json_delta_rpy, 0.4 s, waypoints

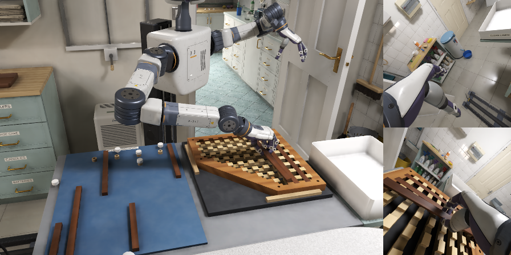R 577 -206 71, 22 21 -95, 64 71 31, 13, tips 15 32 124, 24 60 125, 6 61 125, -10 43 56, -22 42 51. L 450 300 279, 1 0 -100, -96 -30 0, 96, tips 15 12 123, 21 -106 124, 4 -106 125, -13 -107 122, -28 -104 102. Base. Camera 921 -1163 700, -51 72 -48, 81 58 1

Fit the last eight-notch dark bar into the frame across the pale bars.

{"right": {"position": {"x": -1.5, "y": 1.6, "z": -6.3}, "rotation": {"roll": 0.9, "pitch": 0.3, "yaw": -0.3}, "grip": 0.01, "thumb": {"thumb_x": 2.9, "thumb_y": 16.8, "thumb_z": -6.0}, "index": {"index_x": -1.1, "index_y": -9.1, "index_z": -3.1}, "middle": {"middle_x": -1.1, "middle_y": -7.1, "middle_z": -3.1}, "ring": {"ring_x": -0.2, "ring_y": 0.2, "ring_z": -0.3}, "little": {"little_x": 0.4, "little_y": 0.0, "little_z": 0.0}}, "left": {"position": {"x": 0.0, "y": 0.2, "z": 0.0}}, "base": {"forward": -0.2, "left": -0.2, "turn_left": 0.0}}
